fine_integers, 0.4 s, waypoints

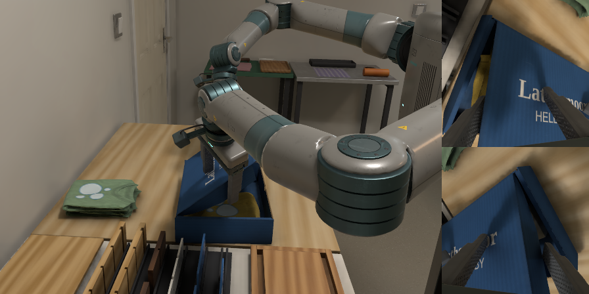R 582 -93 122, -1 48 -88, -58 -72 -39, 90. L 575 111 120, 1 -48 -88, 60 -70 39, 90. Base. Camera 539 981 557, 4 -93 -37, -100 -5 3
58163,-9344,12210,-25299,8065,2248,8964,57503,11142,11987,25153,8492,-2015,9019,0,0,0

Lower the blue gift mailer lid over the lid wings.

58134,-9472,11422,-25365,8081,2261,8909,57427,11251,11141,25231,8486,-2030,8960,-1,-2,-3
